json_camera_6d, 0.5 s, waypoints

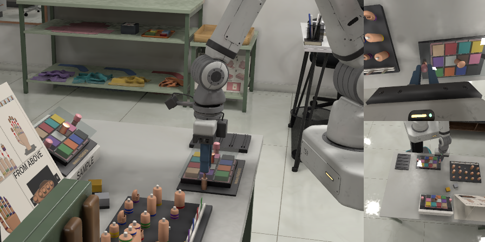R 55 103 1417, -3 95 33, 20 -31 93, 17. Camera 606, 3 -95 -32
{"arm": {"position": [0.055, 0.103, 1.417], "rotation": [-0.979, -0.091, 0.181, 0.201, -0.314, 0.928], "gripper": 0.017}}

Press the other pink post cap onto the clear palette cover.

{"arm": {"position": [0.053, 0.109, 1.420], "rotation": [-0.979, -0.091, 0.181, 0.200, -0.314, 0.928], "gripper": 0.000}}
